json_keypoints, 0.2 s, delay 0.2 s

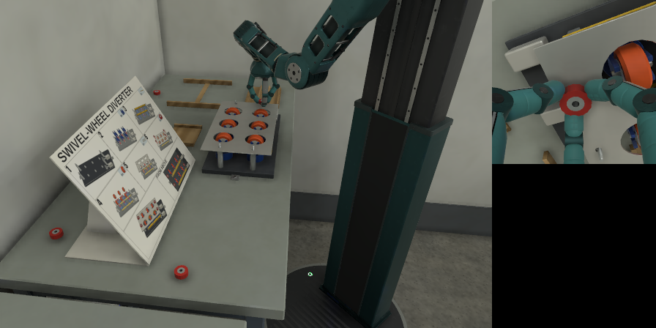R -7 -439 100, 0 0 -100, 99 -10 0, 22, tips 0 -18 151, 17 10 151, -17 10 151. Base. Camera 805 467 632, -53 -65 -55, -78 63 1
{"arm": {"points": [-7.6, -439.0, 219.9, -28.2, -437.4, 99.9, 13.4, -441.6, 99.9], "thumb": [0.0, -18.4, 151.1], "index": [17.2, 9.9, 151.1], "middle": [-16.7, 9.6, 151.2]}, "base": [0.0, 0.0, 0.000]}

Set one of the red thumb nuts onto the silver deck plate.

{"arm": {"points": [-6.7, -440.5, 219.1, -28.8, -438.5, 99.0, 16.2, -443.0, 99.2], "thumb": [0.0, -19.5, 151.2], "index": [19.2, 10.5, 151.5], "middle": [-17.9, 10.8, 151.4]}}
